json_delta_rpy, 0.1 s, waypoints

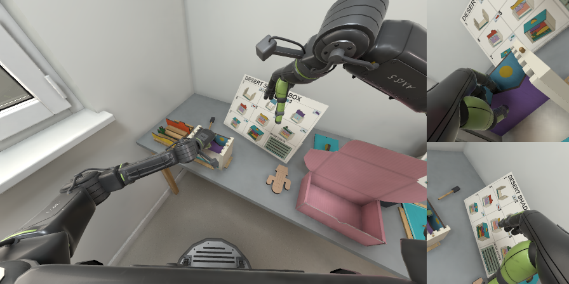R 457 -162 355, 0 0 -100, 100 0 0, 96, tips 15 -12 123, 21 106 124, 4 106 125, -13 107 122, -28 104 102. L 547 33 80, 42 -2 -91, -79 49 -37, 0, tips 22 -45 123, 22 -76 126, 6 -44 74, -10 -40 67, -21 -39 60. Base. Head 2 48. Camera 102 1 596, 66 2 -75, 3 -100 0

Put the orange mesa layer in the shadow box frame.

{"right": {"position": {"x": -0.1, "y": 0.6, "z": 0.2}, "rotation": {"roll": 0.0, "pitch": -0.1, "yaw": 0.0}}, "left": {"position": {"x": -0.1, "y": 0.0, "z": 6.0}, "thumb": {"thumb_x": -0.1, "thumb_y": -0.4, "thumb_z": -0.1}, "index": {"index_x": -1.0, "index_y": -1.0, "index_z": -0.6}, "middle": {"middle_x": -0.1, "middle_y": 0.3, "middle_z": 0.7}, "ring": {"ring_x": -0.1, "ring_y": -0.1, "ring_z": -0.3}, "little": {"little_x": 0.2, "little_y": -0.5, "little_z": 0.4}}, "base": {"forward": 0.1, "left": 0.1, "turn_left": 0.0}}
